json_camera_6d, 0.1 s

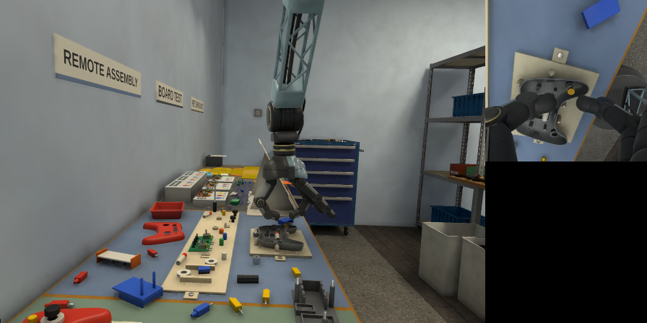R 114 156 871, 2 99 12, 98 -4 18, 26, tips 0 -25 158, 30 122 160, 0 24 160, -30 124 158. Camera 1103, 3 -99 -11
{"arm": {"position": [0.114, 0.156, 0.871], "rotation": [-0.182, -0.118, 0.976, 0.983, -0.042, 0.178], "gripper": 0.026, "thumb": [0.000, -0.025, 0.158], "index": [0.030, 0.122, 0.160], "middle": [0.000, 0.024, 0.160], "ring": [-0.030, 0.124, 0.158]}}

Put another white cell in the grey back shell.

{"arm": {"position": [0.079, 0.153, 0.845], "rotation": [-0.306, -0.118, 0.945, 0.952, -0.067, 0.300], "gripper": 0.041, "thumb": [0.000, -0.033, 0.158], "index": [0.030, 0.125, 0.157], "middle": [0.000, 0.031, 0.160], "ring": [-0.030, 0.124, 0.158]}}
